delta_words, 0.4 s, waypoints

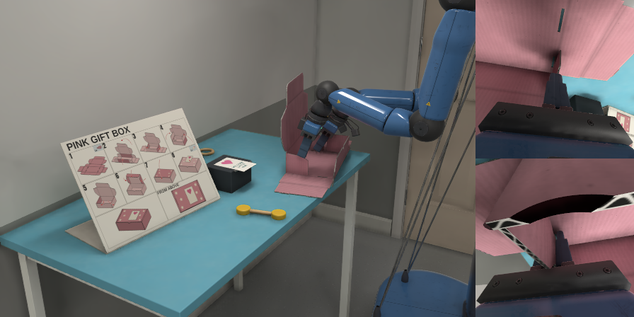R 290 677 1902, -45 88 17, -36 0 -93, 11. L 203 616 1670, -31 94 12, -36 0 -93, 0. Base. Camera 697, -1 35 94, 100 2 0

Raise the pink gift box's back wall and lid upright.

R right 2 down 18 tipaway 0 close 11 L left 4 down 8 away 1 tipaway 0 open 1 B500500500
